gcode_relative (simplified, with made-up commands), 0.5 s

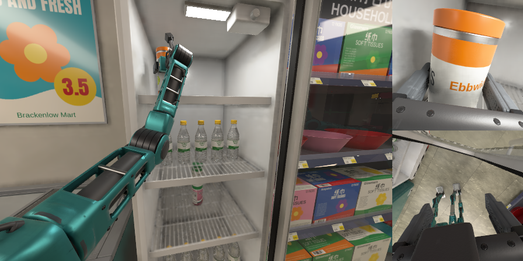R 483 -226 445, 0 0 -100, 0 -100 0, 94. L 565 533 768, 48 87 4, 87 -49 0, 86. Camera 116 53 600, 81 56 -17, 57 -82 0

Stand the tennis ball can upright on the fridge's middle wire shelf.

T2 G91 G1 X0.2 Y-0.3 Z-0.2 A0.0 B0.0 C0.0 S79.5
